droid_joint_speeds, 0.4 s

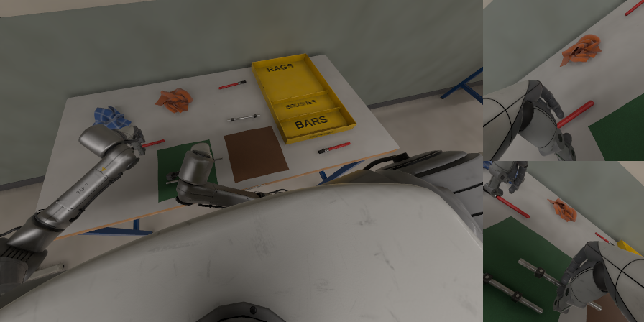R joints 10 -1 -60 114 -28 -104 59, 426 44 864, 1 0 -100, 99 -11 1, 0, tips 18 42 123, 19 61 123, 7 49 68, -11 46 60. L joints 21 49 -43 117 19 -73 59, 586 269 864, -1 0 -100, -100 -1 1, 17, tips 16 -28 122, 18 -74 123, 7 -47 80, -11 -43 71. Torso joints 785. Base. Camera 112 -17 1462, 41 -14 -90, -31 -95 0

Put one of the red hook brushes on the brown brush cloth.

[0.38, -0.04, -0.36, -0.28, 0.29, -0.14, 0.57, 1.00, 0.000, 0.000, 0.000, 0.000, 0.000, 0.000, 0.000, 0.000, 0.000, 0.000, 0.000, 0.000, 0.10, -0.03, 0.00, -0.26, 0.09, 0.16, -0.10, 0.84, 0.000, 0.000, 0.000, 0.000, 0.000, 0.000, 0.000, 0.000, 0.000, 0.000, 0.000, 0.000, 0.001, 0.000, 0.000, 0.000]
